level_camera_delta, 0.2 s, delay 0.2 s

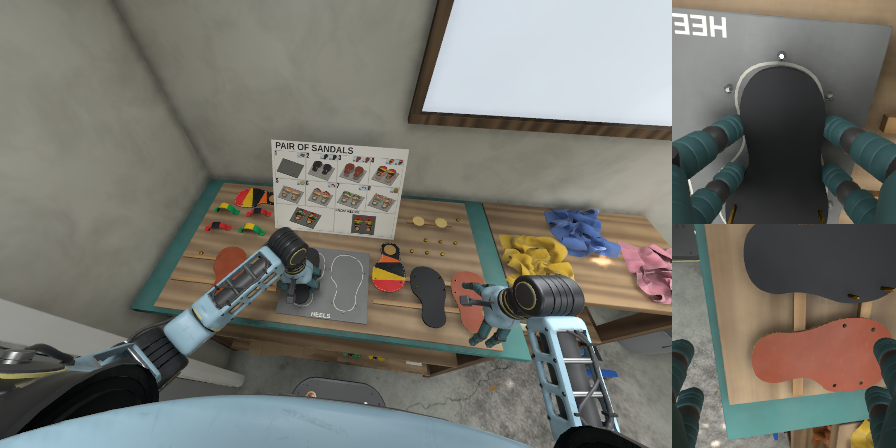R 347 603 179, 2 99 17, 11 -17 98, 112, tips 19 -66 131, 19 66 131, -19 66 131, -19 -66 131. L -102 668 282, 1 100 4, -100 0 5, 46, tips 19 31 130, 19 -31 131, -19 -35 131, -19 34 131. Base. Head 6 53. Camera 1566, 0 80 60, 100 0 0

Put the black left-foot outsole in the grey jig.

R500500500t500500500i500500500m500500500r500500500 L504508501497503499485t500496499i500511498m500508499r500490498 B500500500
